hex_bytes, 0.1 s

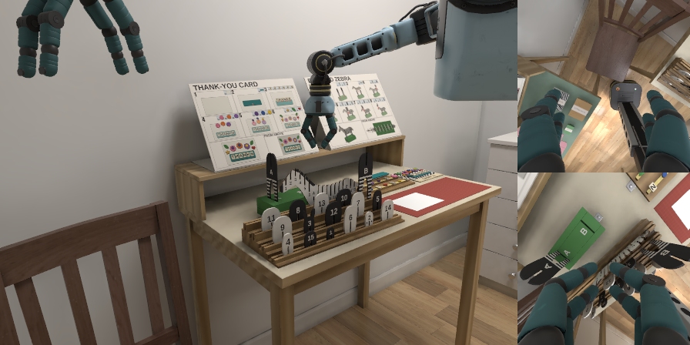R 167 200 1038, -2 100 1, 97 2 -23, 15, tips 19 -16 131, 19 15 131, -19 15 131, -19 -15 131. L -204 -20 458, 0 100 0, 45 0 89, 112, tips 19 66 131, 19 -66 131, -19 -66 131, -19 66 131. Base. Camera 427, -1 26 96, 100 4 0

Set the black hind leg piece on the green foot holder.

8648F18117FD81B97BDD9800800800800800800800800800800800800800800800800800800000800800800800800800800800800800800800800800800
